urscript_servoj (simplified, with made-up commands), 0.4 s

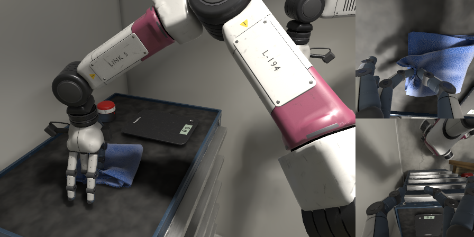R joints 128 22 78 97 -61 -88 -66, 489 -50 1113, 0 0 -100, -73 68 0, 40, tips 0 -30 145, 23 102 129, 0 28 146, -23 102 129. L joints 136 0 -48 92 48 -58 81, 522 491 996, 7 -4 -100, 83 -56 8, 5, tips 0 14 143, 23 -85 142, 0 -8 144, -23 -86 142. Torso joints 197. Camera -31 522 1425, 80 -36 -48, -41 -91 0
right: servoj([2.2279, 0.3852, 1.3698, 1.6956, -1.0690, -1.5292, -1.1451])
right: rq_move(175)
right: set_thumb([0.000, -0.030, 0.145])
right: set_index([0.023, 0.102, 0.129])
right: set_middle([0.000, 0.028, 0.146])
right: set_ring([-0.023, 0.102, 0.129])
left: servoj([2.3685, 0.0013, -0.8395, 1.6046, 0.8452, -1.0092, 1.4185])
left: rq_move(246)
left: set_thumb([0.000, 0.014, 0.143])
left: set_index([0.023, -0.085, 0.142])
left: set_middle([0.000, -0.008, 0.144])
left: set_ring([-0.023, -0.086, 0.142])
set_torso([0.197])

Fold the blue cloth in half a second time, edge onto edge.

right: rq_move(173)
right: set_ring([-0.023, 0.102, 0.130])
left: servoj([2.3713, 0.0004, -0.8422, 1.6014, 0.8420, -1.0148, 1.4214])
left: rq_move(255)
left: set_thumb([0.000, 0.008, 0.141])
left: set_index([0.023, -0.079, 0.144])
left: set_middle([0.000, -0.003, 0.142])
left: set_ring([-0.023, -0.082, 0.143])
